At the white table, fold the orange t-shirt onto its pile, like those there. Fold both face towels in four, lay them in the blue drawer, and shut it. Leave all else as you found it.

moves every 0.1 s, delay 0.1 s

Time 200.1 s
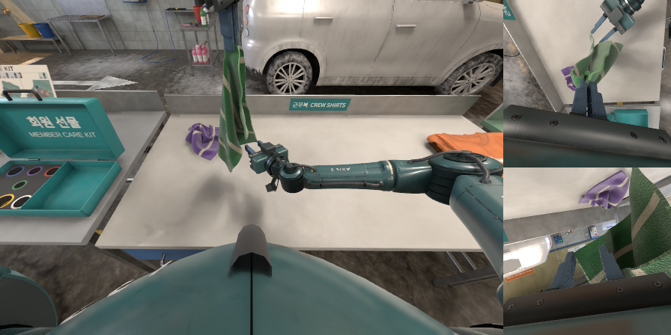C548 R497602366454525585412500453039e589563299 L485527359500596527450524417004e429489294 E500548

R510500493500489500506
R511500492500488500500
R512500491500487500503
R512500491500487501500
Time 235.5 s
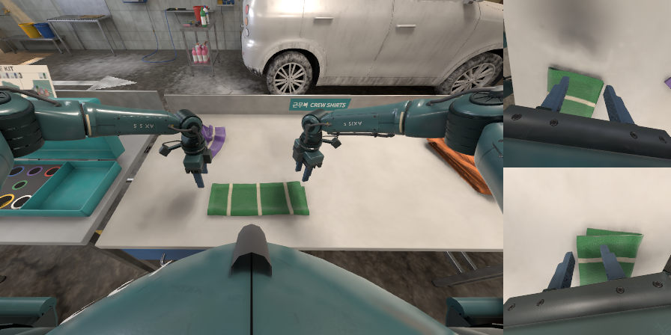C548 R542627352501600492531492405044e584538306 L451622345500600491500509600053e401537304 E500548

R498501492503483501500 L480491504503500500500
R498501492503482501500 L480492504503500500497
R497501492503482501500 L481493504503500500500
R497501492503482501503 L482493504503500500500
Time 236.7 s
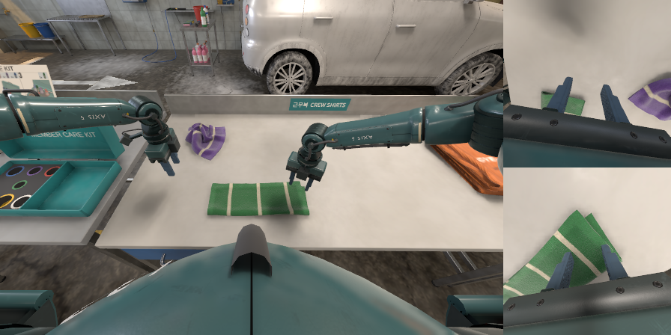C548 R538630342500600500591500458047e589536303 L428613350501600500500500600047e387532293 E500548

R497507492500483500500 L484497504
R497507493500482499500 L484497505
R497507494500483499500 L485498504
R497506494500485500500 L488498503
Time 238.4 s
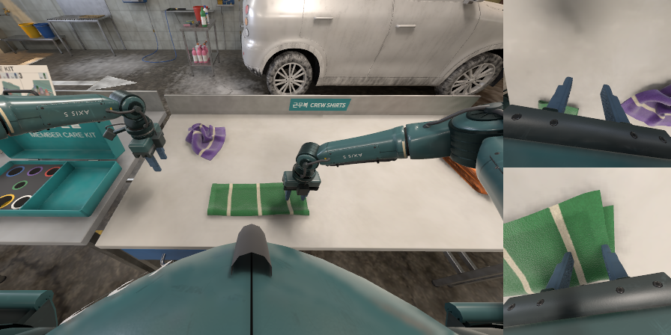C548 R536642337500600500600500500047e587543304 L417611353500600500500500600047e383532290 E500548

R500502500500500500497
R500501500500500500509
hold
hold
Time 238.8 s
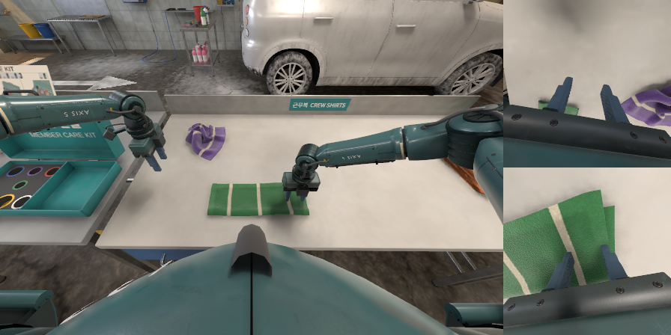C548 R536643337500600500600500500046e587544304 L417611353500600500500500600047e383532290 E500548

hold
hold
R500502500
R500503500
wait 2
R500502500500500500490
R500502500500500500490
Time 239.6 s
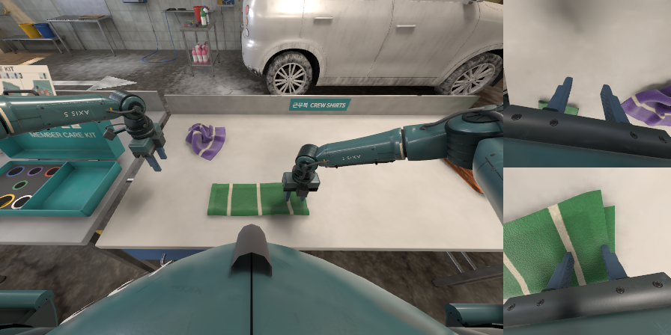C548 R536643337500600500600500500045e587544305 L417611353500600500500500600047e383532290 E500548

R500502500500500500490
hold
R500502500500500500497
hold
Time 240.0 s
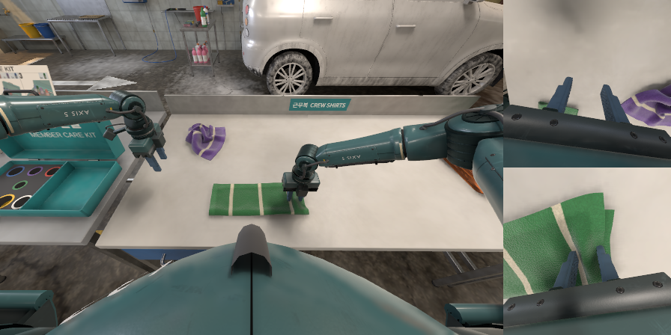C548 R535643337500600500600500500028e587544305 L417611353501600500500500600047e383532290 E500548

R500502500500500500490
R500502500500500500490
R500502500499500500493
hold
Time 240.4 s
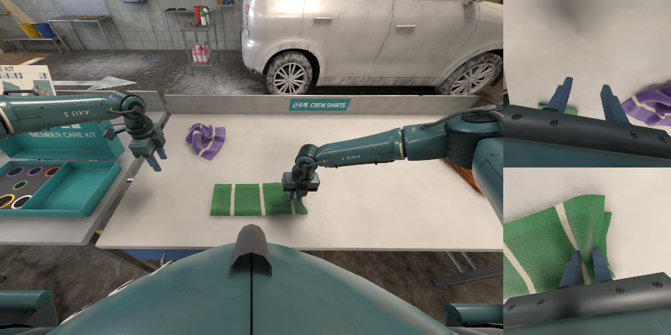C548 R535643337500600500600500500015e587544305 L417611353500600500500500600047e383532290 E500548

hold
hold
R501502500500500500493
R501502500500500500493
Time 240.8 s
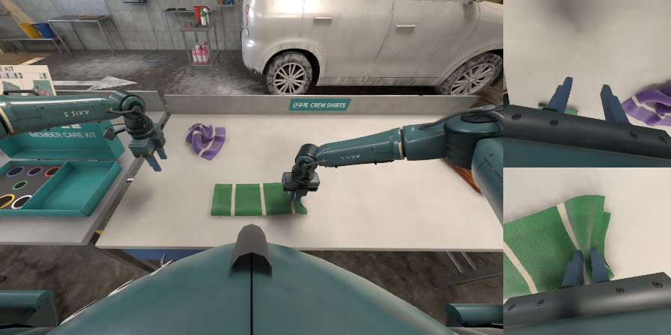C548 R535643337500600500600500500011e587544305 L417611353500600500500500600047e383532290 E500548

R501502499500500500495
R500502499500500500495
hold
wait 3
R500498500
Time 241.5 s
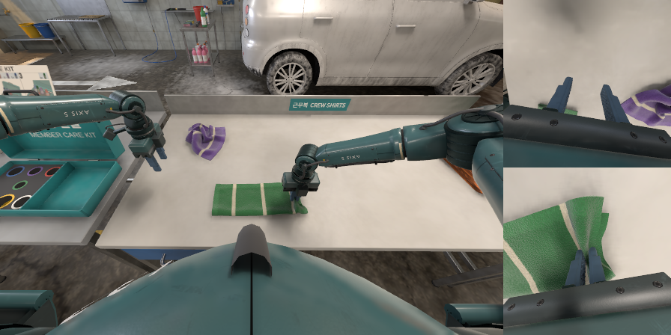C548 R535643337500600500600500500008e587544305 L417611353500600500500500600047e383532290 E500548

R500494500500500499500e499493501
R498490500500500498500e497490502
R497486500500500497500
R495484500500500496500
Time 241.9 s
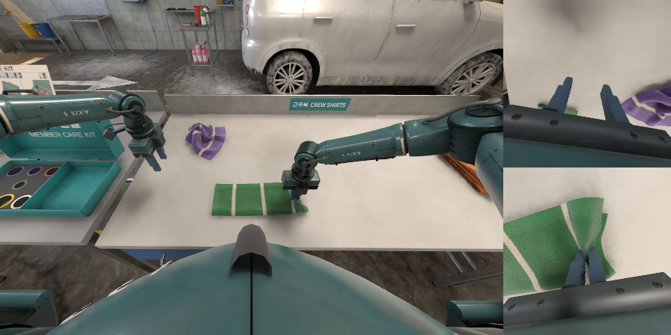C548 R535640337502600500600498500008e586541305 L417611353500600500500500600047e383532290 E500548

R494483499500500496500
R493483500500500496500
R493484500500500496500
R491484500500500496500
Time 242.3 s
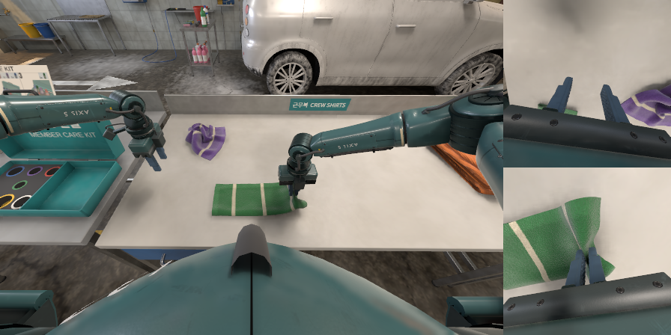C548 R533633337507600500600493500008e584537306 L417611353500600500500500600047e383532290 E500548

R490484499500500496500
R490486500500500496500
R491488500500500496500
R493491500500501497500
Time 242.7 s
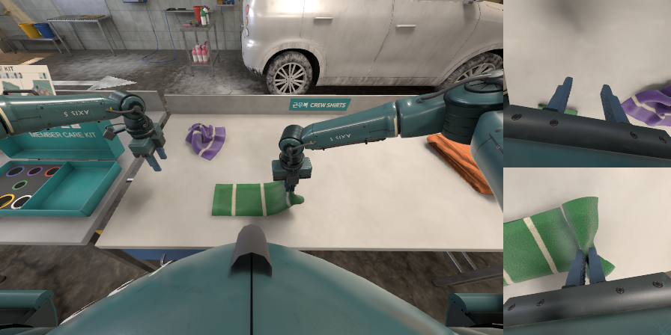C548 R528626337513599500599487500008e579533308 L417611353500600500500500600047e383532290 E500548

R494493500500500498500
R496496500
hold
hold
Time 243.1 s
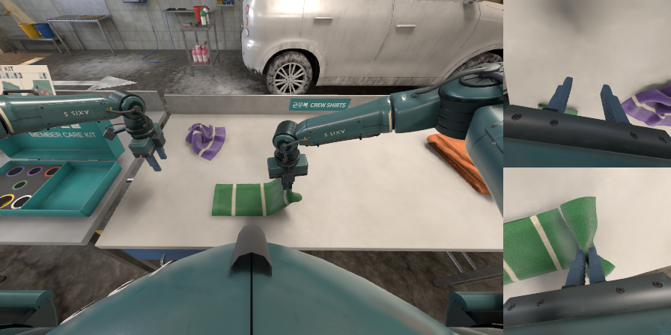C548 R526623337515599500599485500008e576532309 L417611353500600500500500600047e383532290 E500548

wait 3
R501500499 B501500500
R502500498 B502501500
R502500497 B503502500
R502500496 B504502500
R502500495 B505502500
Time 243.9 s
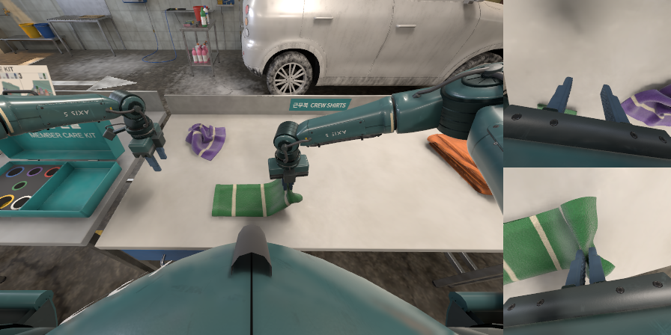C548 R526623336515599500599485500008e577531309 L417611353500600500500500600047e383532290 E500548

R503500494 B506503500
R504500494 B507503500
R504500493 B507504500
R504501492 B508504500
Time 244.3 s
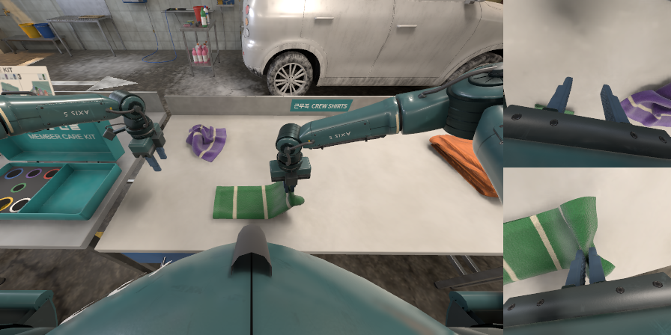C548 R527623333515599500599485500008e578531308 L417611353501600500500500600047e383532290 E500548

R505500491 B508504500
R505500491 B509504500
R505500491 B509505500
R504500491 B510505500
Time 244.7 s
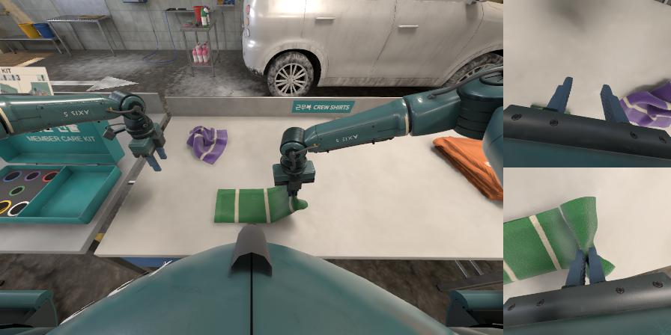C548 R529623330515599500599485500008e581530307 L417611353501600500500500600047e383532291 E500548

R504500491e503495498 B510505500
R505500491 B509504500
R506500490 B509504499
R505500490 B509504499
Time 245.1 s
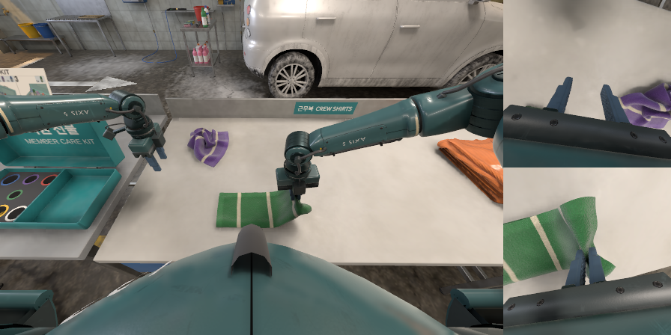C548 R531623326515599500599485500008e583529306 L417611353501600500500500600047e383532290 E500548

R504500491 B509505500
R504500492 B508504500
R504500492 B508504500
R504500492 B507504500
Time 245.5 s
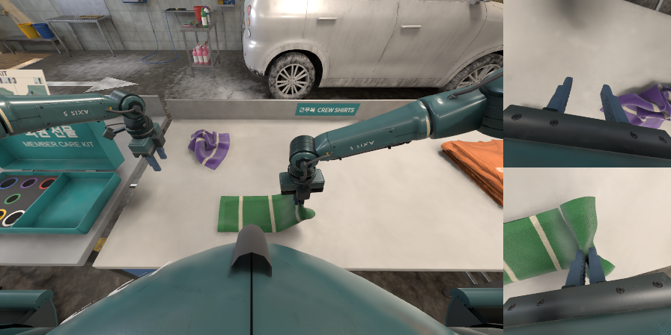C548 R533623322515599500599485500008e586528304 L417611353501600500500500600047e383532290 E500548

R504500494 B507503500
R503500494 B506502500
R503500495 B505502500
R502500496 B504502500
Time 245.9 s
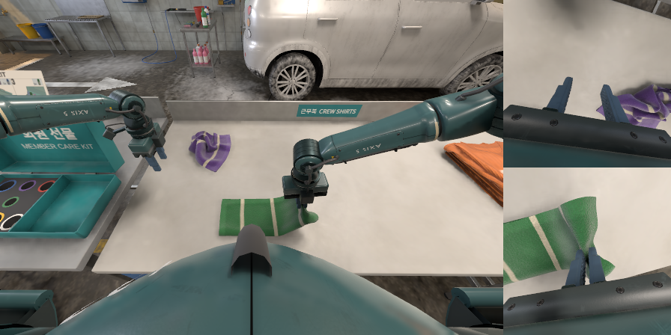C548 R535623319515599500599485500008e587528304 L417611353501600500500500600047e383532290 E500548

R501500497
B502501500
R501500499
hold
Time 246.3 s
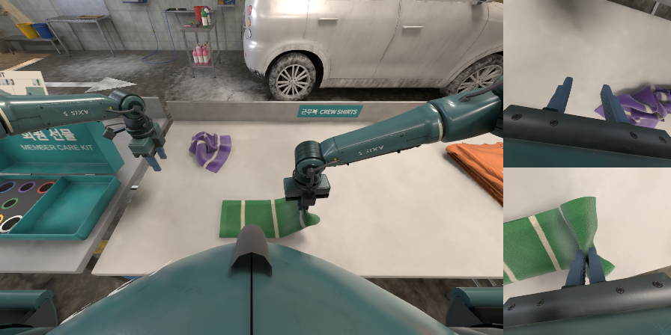C548 R535623318515599500599485500008e588528303 L417611353500600500500500600047e383532290 E500548

R501500499
R501500498 B502501500
R501500497 B503502500
R501500498 B503502500
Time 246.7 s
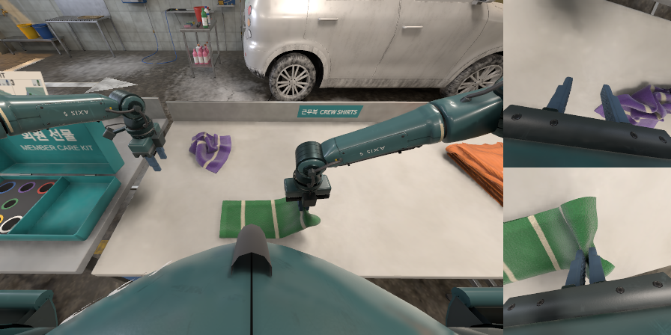C548 R535623317515599500599485500008e588528303 L417611353500600500500500600047e383532291 E500548

R502500497 B503502500
R503499495 B504502500
R503500495 B505502500
R502500496 B505502500
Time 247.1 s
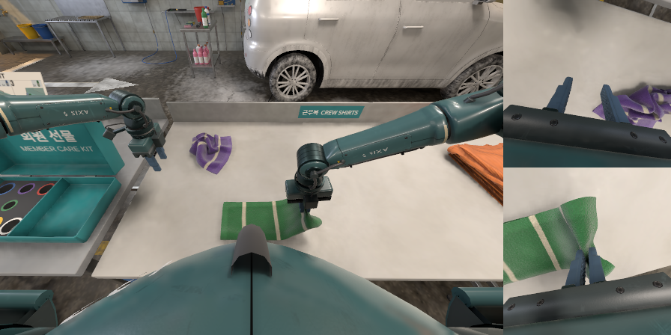C548 R536623316515599500599485500008e589528303 L417611353500600500500500600047e383532290 E500548

R502500496 B505502500
R502500495 B504502500
R502500496 B504502500
R502500497 B503502500
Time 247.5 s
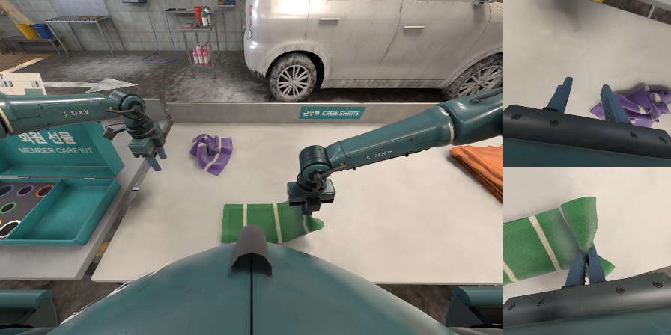C548 R537623313515599500599485500008e590528302 L417611353500600500500500600047e383532290 E500548

R500500500
R500500500
hold
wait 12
R497498500500500499500
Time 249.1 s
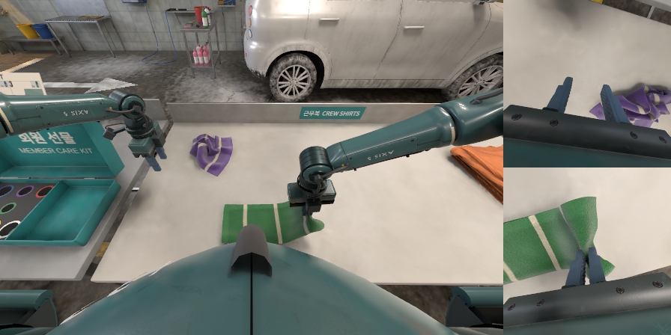C548 R537623313515599500599485500008e591528302 L417611353500600500500500600047e383532290 E500548

R493496500500500497500
R489493500500500496500
R487492501500500495500
R485493501500500494500
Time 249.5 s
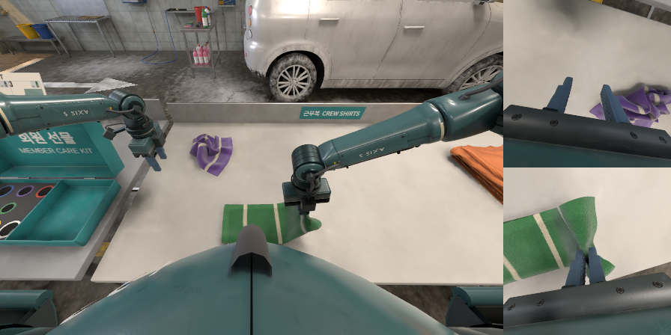C548 R534621313519598500598481501008e587527304 L417611353500600500500500600047e383532290 E500548

R483493500500501494500
R482494500500501494500
R483495500500500493500
R484496500500500493500
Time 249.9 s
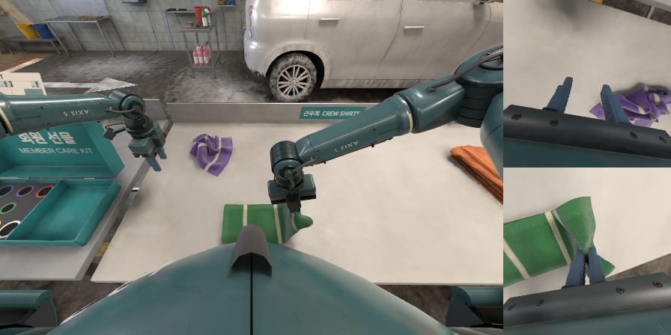C548 R526618313528596500596472500008e576526308 L417611353500600500500500600047e383532290 E500548

R483496500500500494500
R483498500500500494500
R483499500500500493500
R483501500500500493500
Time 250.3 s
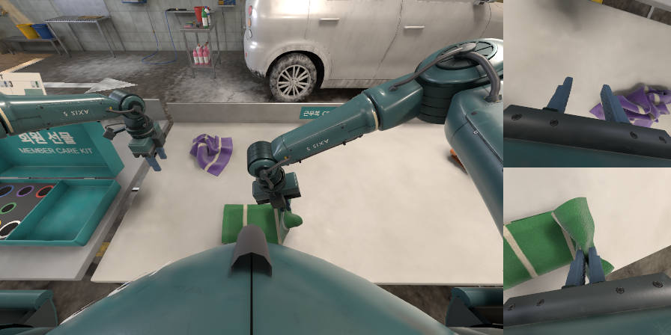C548 R519617314537593500593463500008e564526311 L417611353500600500500500600047e383532290 E500548

R482502500500500494500
R482504500501500494500
R482505500501500494500
R483507500500500494500
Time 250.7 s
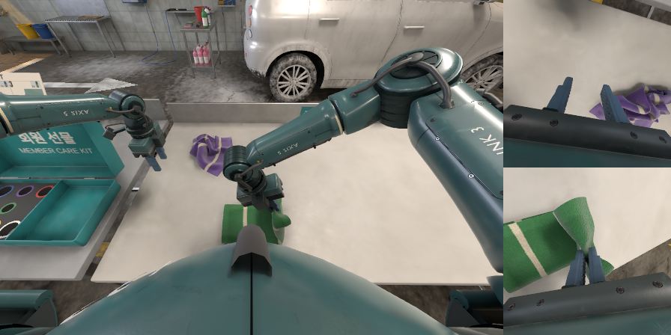C548 R511618313545589500589455500008e551529312 L417611353500600500500500600047e383532290 E500548

R483507500500500494500
R484508500500500494500
R484509500500500494500
R484509500500500494500
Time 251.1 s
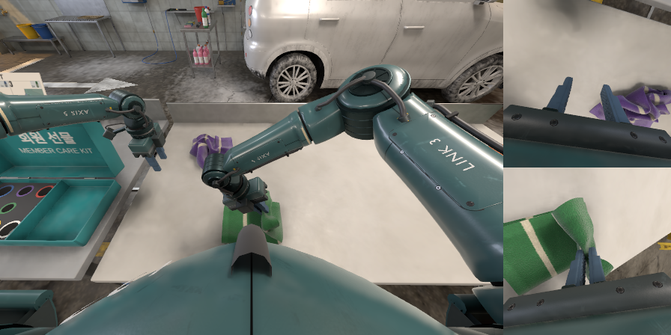C548 R504622314553585500585447500008e539534312 L417611353500600500500500600047e383532290 E500548

R484509500501500495500
R485510500501499496500e483521495
R486511501500499496500
R486511501500500496500
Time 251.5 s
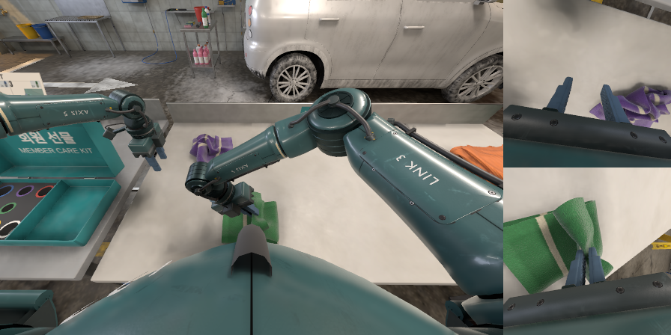C548 R497626313559581500581441500008e530541310 L417611353500600500500500600047e383532290 E500548

R486512500501500497500e482519492
R488513500501500497500e488523492
R490512500500500497500
R492509500
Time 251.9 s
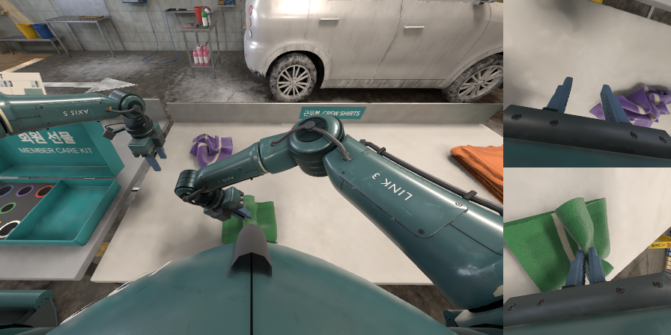C548 R492631313563578500578437500008e523550306 L417611353500600500500500600047e383532290 E500548

R494507500500500499500
R497504500500500499500
hold
hold
